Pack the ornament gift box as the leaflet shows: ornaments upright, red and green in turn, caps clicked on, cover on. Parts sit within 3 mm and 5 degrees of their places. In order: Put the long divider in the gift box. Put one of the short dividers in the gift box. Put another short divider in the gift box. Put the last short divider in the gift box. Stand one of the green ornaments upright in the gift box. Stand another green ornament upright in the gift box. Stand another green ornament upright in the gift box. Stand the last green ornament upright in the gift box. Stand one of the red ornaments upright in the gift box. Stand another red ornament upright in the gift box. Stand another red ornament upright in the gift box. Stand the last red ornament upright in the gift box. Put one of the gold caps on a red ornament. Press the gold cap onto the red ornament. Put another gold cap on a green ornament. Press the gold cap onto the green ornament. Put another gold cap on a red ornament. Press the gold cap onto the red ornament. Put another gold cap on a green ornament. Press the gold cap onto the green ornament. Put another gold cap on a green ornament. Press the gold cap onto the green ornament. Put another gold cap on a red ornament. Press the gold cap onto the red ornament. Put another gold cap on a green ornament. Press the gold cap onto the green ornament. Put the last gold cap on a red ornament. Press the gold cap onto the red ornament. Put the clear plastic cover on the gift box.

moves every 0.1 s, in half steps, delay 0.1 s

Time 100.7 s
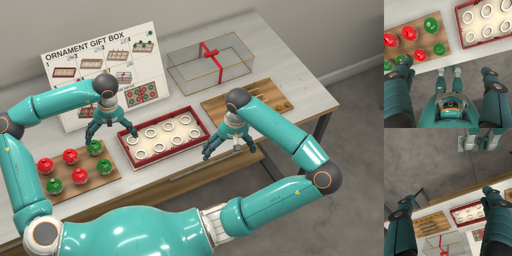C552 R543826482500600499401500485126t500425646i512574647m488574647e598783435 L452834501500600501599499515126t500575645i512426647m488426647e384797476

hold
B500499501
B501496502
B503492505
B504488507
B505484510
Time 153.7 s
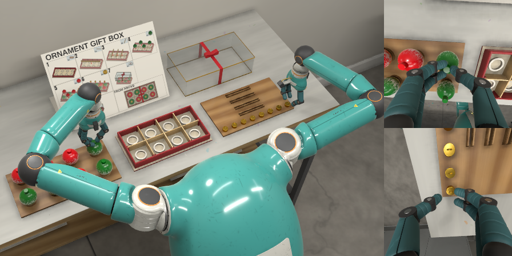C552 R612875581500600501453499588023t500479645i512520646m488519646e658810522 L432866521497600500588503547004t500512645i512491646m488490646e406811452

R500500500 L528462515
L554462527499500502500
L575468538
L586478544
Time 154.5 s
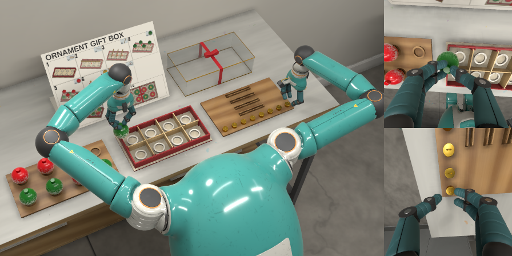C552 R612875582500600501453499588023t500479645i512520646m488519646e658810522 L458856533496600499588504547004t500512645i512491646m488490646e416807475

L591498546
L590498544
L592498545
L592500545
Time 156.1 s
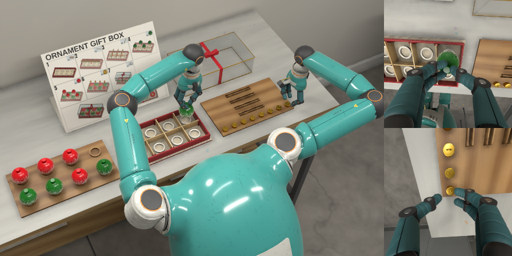C552 R612875581500600501453499588023t500479645i512520646m488519646e658810522 L512859561496600499588504547004t500511645i512491646m488490646e461808509

L501526503496500503500
L502530501
L500526500
L500520500
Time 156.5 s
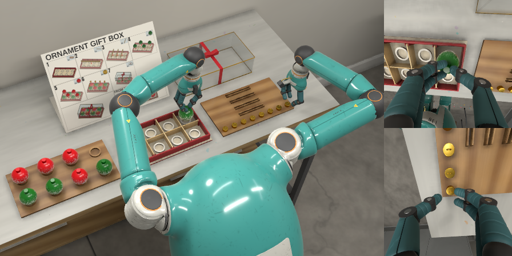C552 R612875582500600501453499588023t500479645i512520646m488519646e658810522 L512865561495600497588506547004t500511645i512491646m488490646e462811510

L500514500
L500510500t500493497i500505498m500505498
Lt500498499i500502499m500502499
Lt500501500i500499500m500499500
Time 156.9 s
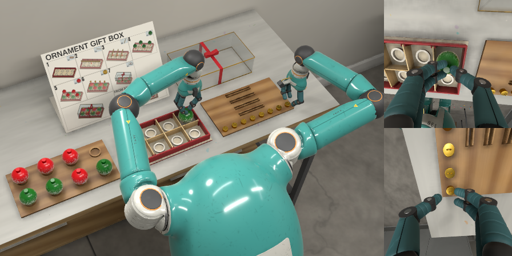C552 R612875581500600501453499588023t500479645i512520646m488519646e658810522 L512867561495600497588506547005t500512645i512490646m488490647e462812510

Lt500502500i500498500m500498500
Lt500503500i500497500m500497500
Lt500504500i500496500m500496500
Lt500507500i500491500m500491500
Lt500505500i500493500m500493500
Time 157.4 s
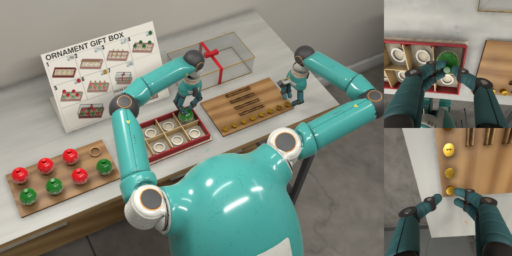C552 R612875581500600501453499588023t500479645i512520646m488519646e658810522 L512867561495600497588506547012t500516646i512487646m488486647e462812510

hold
hold
hold
hold
L500484500
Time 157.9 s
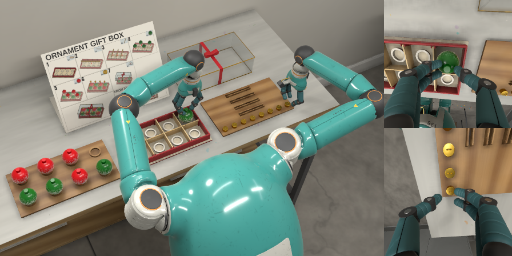C552 R612875581500600501453499588023t500479645i512520646m488519646e658810522 L512867561495600497588506547022t500520646i512481647m488480647e462812510

L496468498
L483462486
L464468469
L443476449e425480467
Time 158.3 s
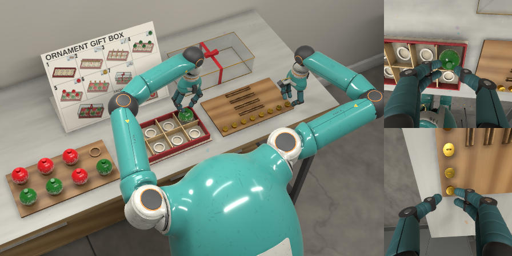C552 R612875582500600501453499588023t500479645i512520646m488519646e658810522 L510861559495600497588506547022t500520646i512481646m488480647e457808508

L428486436500500500500e406486454
L419494431e406488447
L419498431e410496443
L420498430500500500500
